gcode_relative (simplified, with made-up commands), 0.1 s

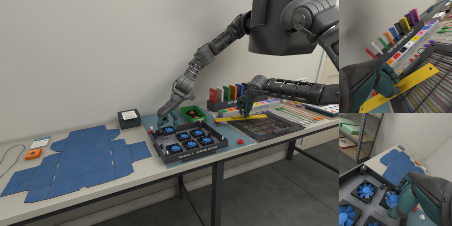R 595 146 878, 0 0 -100, 97 23 0, 36, tips 15 12 125, 15 82 126, 7 45 62, -11 43 56. L 162 63 865, 0 -3 -100, 1 100 -3, 7, tips 14 -35 124, 23 -57 125, 6 -58 125, -10 -43 56. Base. Camera 665 943 1292, -10 -92 -38, -99 13 -6

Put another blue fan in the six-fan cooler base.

T1 G91 G1 X0.0 Y0.0 Z0.0 A0.0 B0.0 C0.0 S21.4
T2 G91 G1 X0.0 Y0.0 Z0.0 A0.0 B0.0 C0.0 S0.0
M100 (base) 2.4 0.9 0.0
